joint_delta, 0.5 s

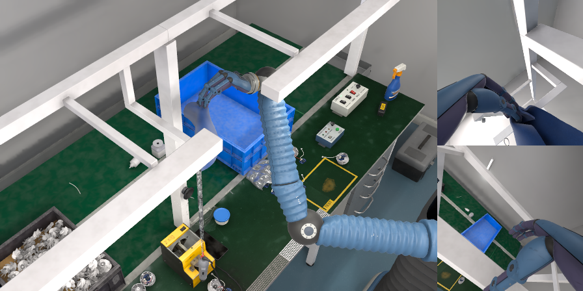R joints 154 -1 -111 27 -60 104 -154, 634 -11 1823, 0 0 -100, 100 0 0, 116, tips 15 -27 139, 23 111 142, 6 111 142, -11 111 137. L joints 92 40 -43 78 -37 -90 41, 812 637 1604, 23 91 -34, -9 -33 -94, 2, tips 9 -25 144, 17 -42 142, 5 -43 144, -10 -42 138. Torso joints 380. Camera 85 1394 2543, 45 -51 -73, -75 -66 0

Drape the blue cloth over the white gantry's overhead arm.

L503503500493500513500498t507477500i501514493m500509495
